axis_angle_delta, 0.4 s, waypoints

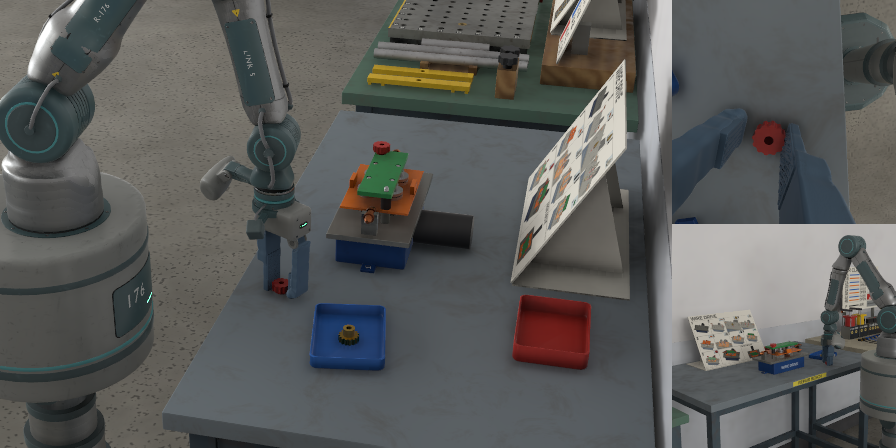R 386 48 14, 0 0 -100, -92 40 0, 38. Base. Camera 867 -1450 941, -22 86 -46, 97 25 2

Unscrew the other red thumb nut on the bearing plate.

position: -0.2 0.1 1.5; rotation: 0.33 -0.27 0.90 0.2; gripper: 3.8
base: 0.0 -0.1 0.0
